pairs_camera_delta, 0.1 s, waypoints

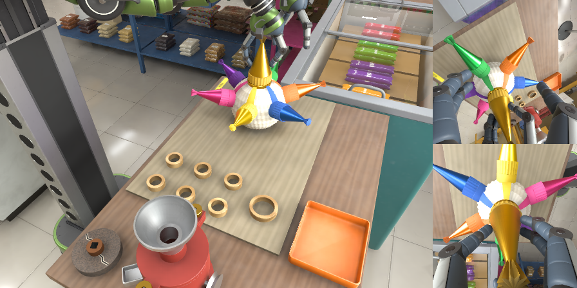R 134 -242 916, -1 72 69, -96 -20 20, 46, tips 0 -29 144, 12 34 147, -12 32 147. L 227 -310 952, 5 90 43, 49 35 -80, 110, tips 0 64 145, 12 -63 146, -12 -63 146. Base. Camera 688, -3 -72 -69

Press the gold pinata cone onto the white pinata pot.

R: position x=-9 y=-4 z=-28 rotation rx=+0.0 ry=-0.1 rz=+0.1 grip=+36 thumb thumb_x=+0 thumb_y=-23 thumb_z=+1 index index_x=+0 index_y=+20 index_z=+0 middle middle_x=+0 middle_y=+20 middle_z=+0 | L: position x=+1 y=+1 z=+1 rotation rx=+0.4 ry=+0.7 rz=+0.3 grip=+1 thumb thumb_x=+0 thumb_y=+1 thumb_z=+0 index index_x=+0 index_y=+0 index_z=+0 middle middle_x=+0 middle_y=+0 middle_z=+0 | base forward=-1 left=+0 turn_left=+0.0
